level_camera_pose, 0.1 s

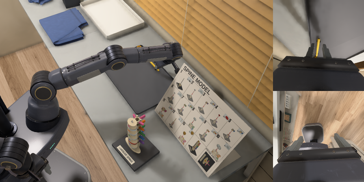R -342 938 388, 0 100 0, -53 0 -85, 110. L 121 1144 1156, -26 87 43, -86 0 -52, 28. Base. Camera 1981, 0 76 65, 100 1 0
R414735347500600500447500415110 L530786539474587543414500448028 B500500500

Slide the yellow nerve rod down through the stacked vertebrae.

L530791539
